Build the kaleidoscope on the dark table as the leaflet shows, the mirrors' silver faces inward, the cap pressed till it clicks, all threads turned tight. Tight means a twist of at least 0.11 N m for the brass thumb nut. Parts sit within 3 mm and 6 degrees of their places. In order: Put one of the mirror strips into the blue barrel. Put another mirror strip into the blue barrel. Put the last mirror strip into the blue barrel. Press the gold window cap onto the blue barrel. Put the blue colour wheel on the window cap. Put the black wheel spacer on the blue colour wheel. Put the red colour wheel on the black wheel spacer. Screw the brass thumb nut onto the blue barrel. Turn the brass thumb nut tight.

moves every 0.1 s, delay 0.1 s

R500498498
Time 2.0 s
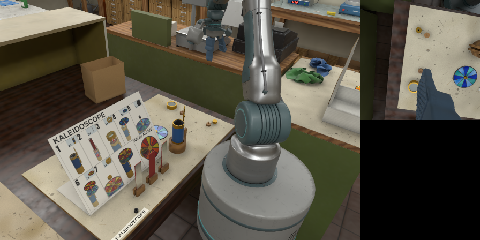C535 R539623558500600500432500427090e551525470

R498498495501501500500
R494497489503504501500
R487495477507507502500
R481493465510511503460
R475492454513515506460
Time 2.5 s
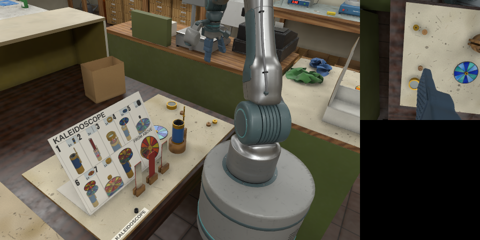C535 R535622552499600507427504432086e551522464

R470493446514518508460
R467494442513519511479
R466496441512519513500
R467499441508519514500
R467502440503518514500
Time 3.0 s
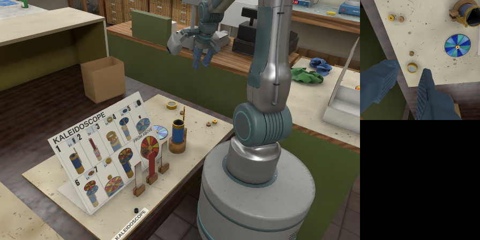C535 R519620525488594532408502460030e554509432

R467504439498518513500
R466507439494517513500
R466509438492517512500
R467512439490517512500
R468516439488517510500
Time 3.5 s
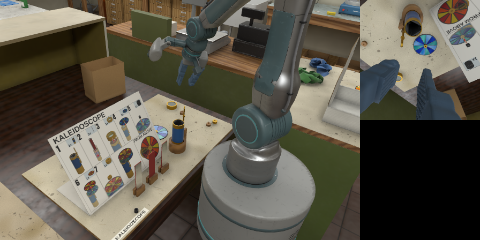C535 R503623494478592532402480492030e560507413

R469520440486517507500
R470524441484517503500
R471529442483518499500
R473534445483519495500
R475539448484519492500
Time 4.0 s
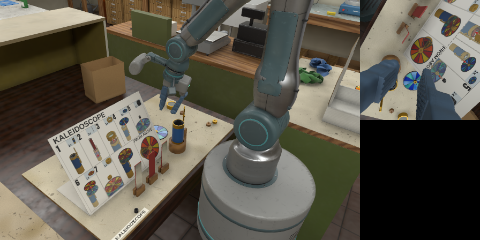C535 R488636464480597517407476529030e558507414

R480542454486518491500
R484541462489516491500
R489533473492513492500
R494524483495509494500
R497513491497505497500
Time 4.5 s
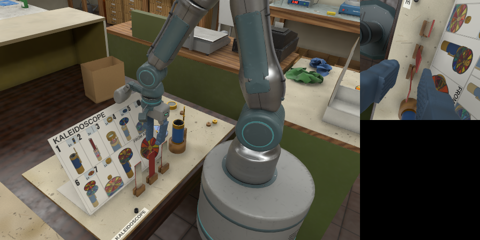C535 R479655445498600502418497557030e532512424

R500505497
hold
hold
hold
hold
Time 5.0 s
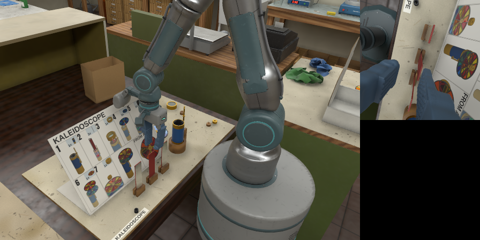C535 R478658444500600500420500559030e527514425

hold
R501498500
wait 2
R502500500
R502505501
R501511503500500500492
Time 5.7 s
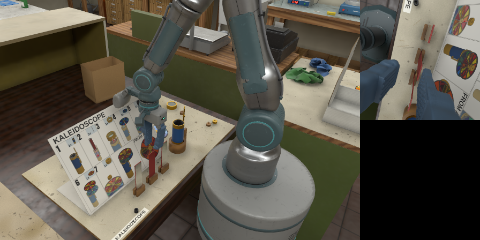C535 R478658444500600500420499559030e527514425

R500520506
R499527507
R500530505
R501527503
R503522500
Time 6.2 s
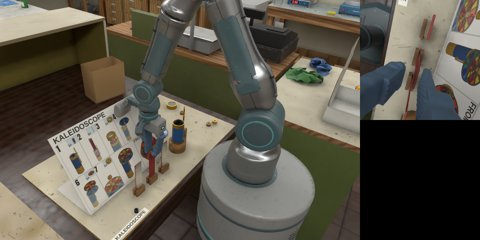C535 R478670446500600500420500559022e516519430

R504516498
R503510498
R503505499
hold
hold
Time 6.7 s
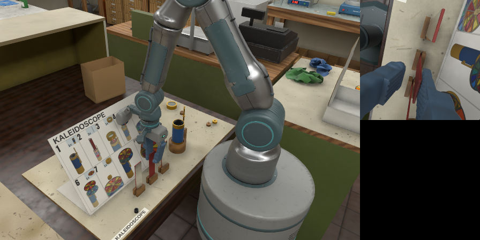C535 R479677446500600500420500559022e509523433

R501499499
R501499499500500500478
hold
hold
hold
hold
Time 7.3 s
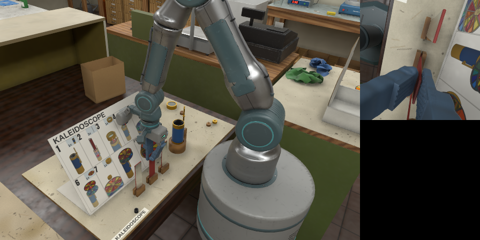C535 R478677446500600500420500559003e509524433

hold
hold
hold
R502495500
R502490500
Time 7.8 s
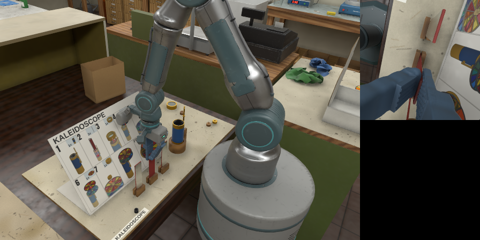C535 R479677446499600500419499559002e509523433

R502481500
R502472499
R501462500500499499500
R500455502500498499500
R496452511500495500500
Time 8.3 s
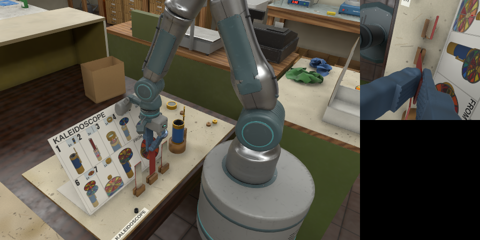C535 R479664446500600500419500559002e519517429

R495454521499490500500
R497460534499484500500
R501466544500479500500
R509471551501475500500
R517474555501473500500
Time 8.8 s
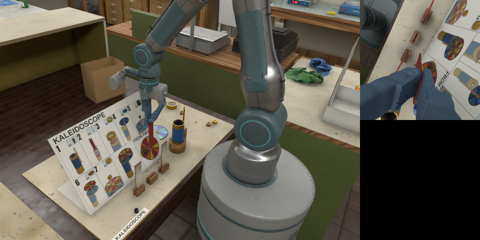C535 R478643461500600499407500536002e534512427

R526477555501473500500
R532480554501473500500
R539487549501473500500
R543493545501473500500
R542500536501475499500
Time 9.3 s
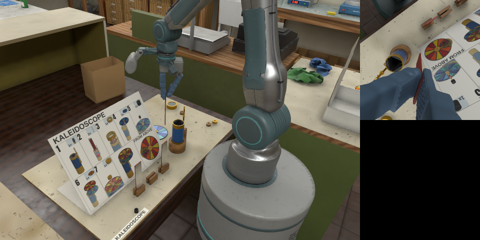C535 R492634488499600499401499488002e542511432

R538504527501479499500
R529506516501485499500
R520506508501491499500
R510503502501495499500
hold
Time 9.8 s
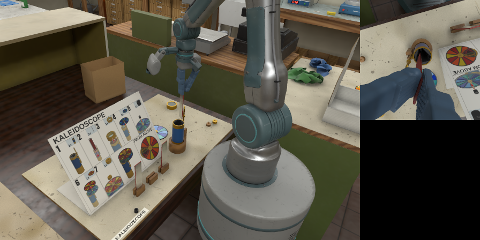C535 R507636499500600500408500460002e545511437

R500499499500500500500
hold
hold
R501500498
R501501498
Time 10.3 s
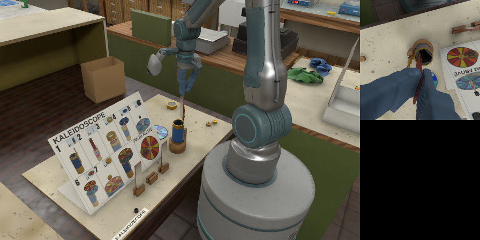C535 R507636499500600500408500460002e545511437

R501502498500500501500
R501503498
R502504497
R501504498
R501505498
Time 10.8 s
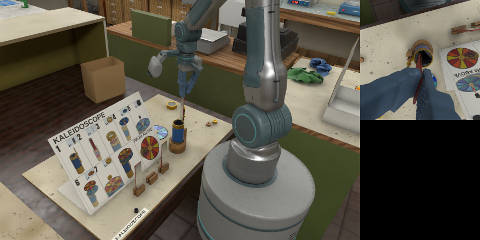C535 R508638498499600500408499460002e545511437

R501505499
R501505499
R500504499
R500504498
R500504498
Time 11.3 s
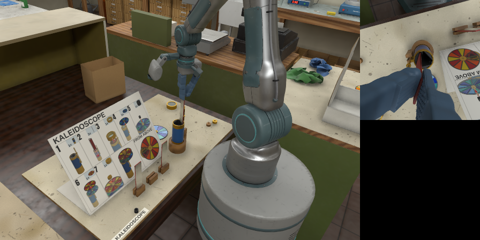C535 R508641498499600500408499460002e544512439

R501504499
R501504499
R501503499
R500502499
hold
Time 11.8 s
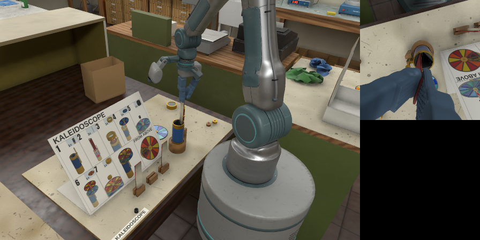C535 R508644498499600500409499460002e543512441

hold
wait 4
R501499498
hold
hold
hold
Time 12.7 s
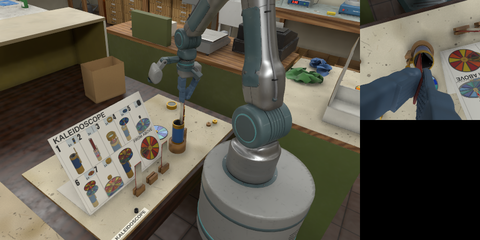C535 R508644498499600500408499460002e543513441

R500503498499500500500
R500509498
R501518499
R501525499
R501530498
R500531498
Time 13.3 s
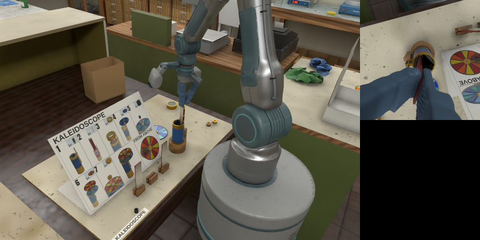C535 R508651498499600500409499460002e540515446

R500531498
R501530498
R501525498
R501518498
R500511499
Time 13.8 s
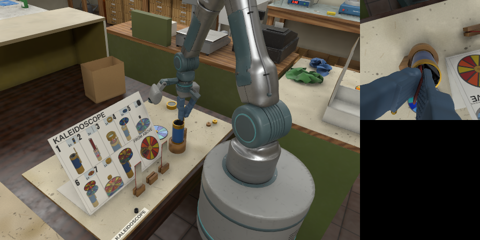C535 R508667498499600500409499460002e534521456

R500506499500500500510
R500502499500500500506
hold
R500498499
hold
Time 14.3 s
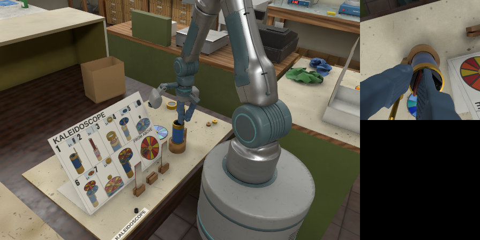C535 R508671498499600500409499460016e532523459

R499498498
R498499498
hold
hold
hold
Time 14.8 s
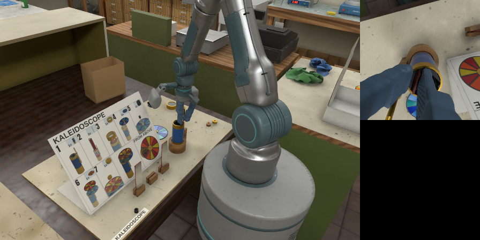C535 R507671498499600500409499460012e532523459

R500494499
R500488499
R500478499
R501471498500501500500
R500462499502503501500
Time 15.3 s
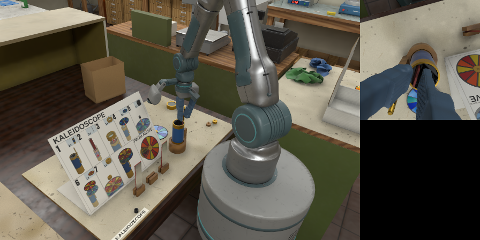C535 R507665498499600500408499460012e533521456

R499456498504506502510
R497451495507511505500
R494452491509517508500
R489462482509523511500
R484476473508527512500
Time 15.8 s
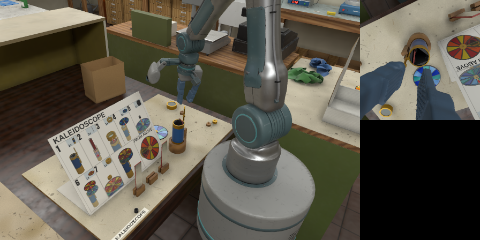C535 R505642495491599512403494478022e545511436

R480497464502529511500
R479515458496530509500
R479532457490530504500
R482540459487529499500
R486540464486526494500
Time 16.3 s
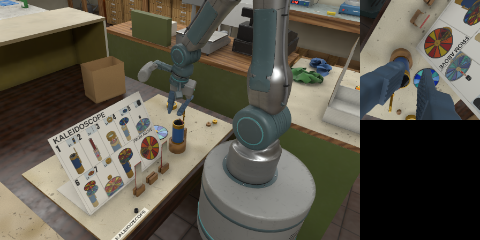C535 R495647476486598515406482530022e548509425

R489534469487522492500
R493524477490516493500
R496515485493510495500
R499507492496505498500
hold
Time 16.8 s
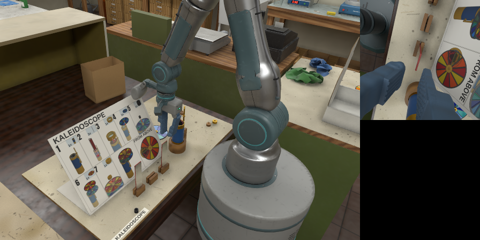C535 R491661464500600500419500559022e530514435

R501499499500500500500
hold
R501499500
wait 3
R501500500
hold
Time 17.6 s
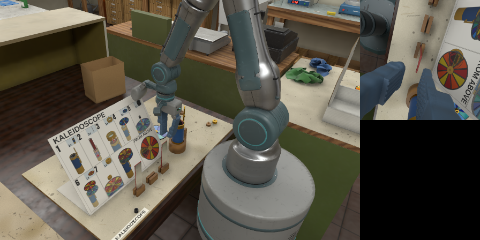C535 R491661464500600500420500559022e529515436

R501499500
hold
hold
R501503500
R501509500
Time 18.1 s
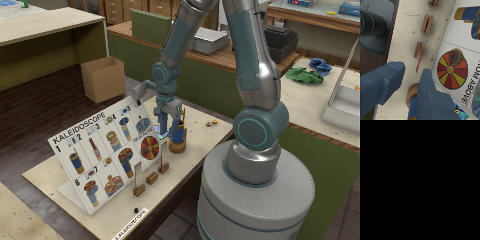C535 R491661464500600500420500559022e529515436

R501517500
R501521499
R501523499
R501521499
R502516498
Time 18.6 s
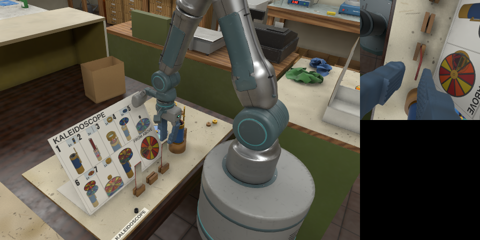C535 R491670465500600500420500559022e522519441

R503511498
R503506498
R502503499
R502501499
R501500499
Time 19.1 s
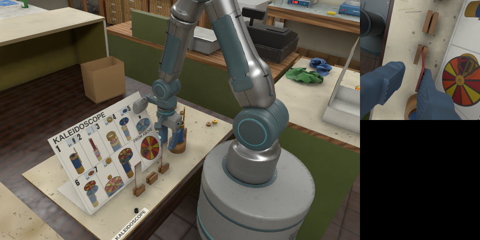C535 R492676464500600500420500559022e517522445

hold
R500499499500500500478
hold
R501499500
hold
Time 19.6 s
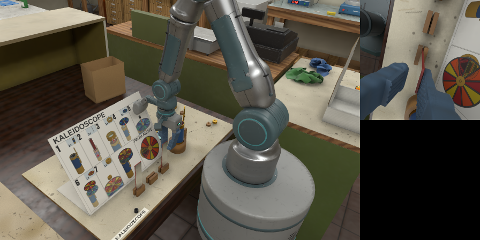C535 R492676464500600500420500559008e517523445

hold
hold
hold
hold
R501494499
R501489499
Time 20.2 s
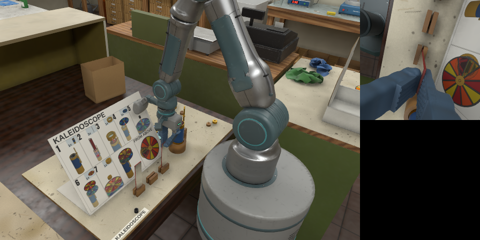C535 R492676464499600500420499559002e517523445

R501479499
R502469499
R502457500
R502449502
R502444509
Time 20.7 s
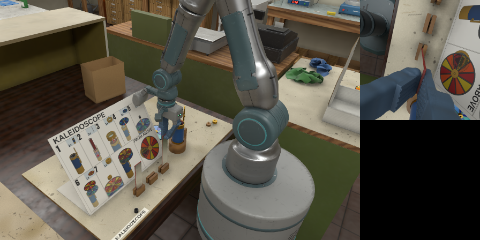C535 R492664464500600500420500559002e527516437

R505444517
R509448529
R512455540
R515467551500499500500
R518479557
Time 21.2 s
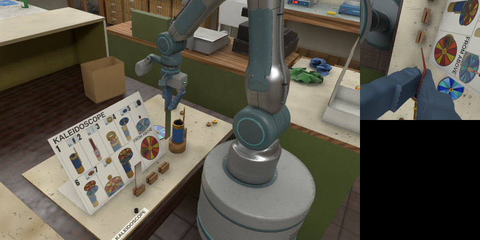C535 R495638475500600500420500559002e545509427

R517492556
R515502548
R511508534
R507509521
R504505509
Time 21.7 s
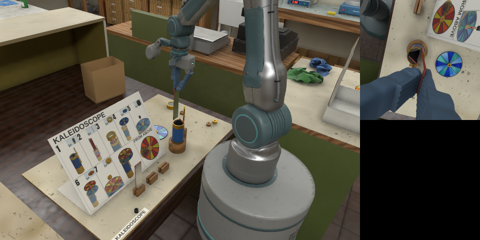C535 R502634500500600499419500559002e544512438

hold
hold
R500500499
hold
R500500499
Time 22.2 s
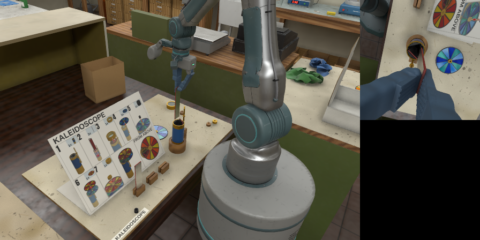C535 R503636502500600500419500559002e543512440

R500501499
R501502498501500500500
R501504499
R501504498501500501500
R501505499
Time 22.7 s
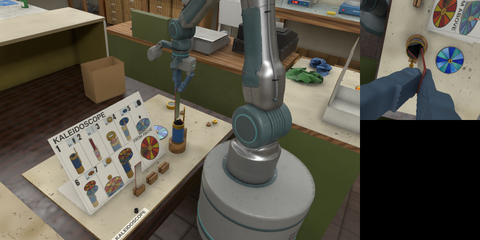C535 R503637502500600501419499559002e543512440

R501504499
R501504499
R500504498
R500505498
R500505499
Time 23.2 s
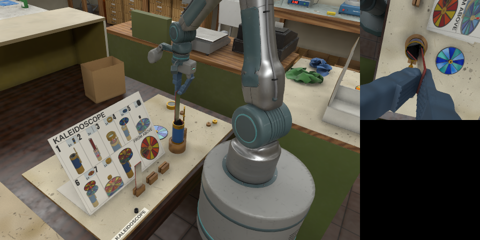C535 R503640502499600501419499559002e542513441

R501504499
R501504499
R501504499
R500503499
R500502499
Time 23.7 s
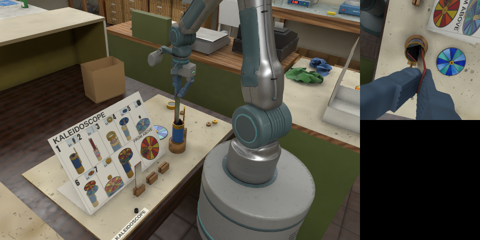C535 R503643502499600501419499559002e541514443

hold
hold
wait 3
R500498498
hold
hold
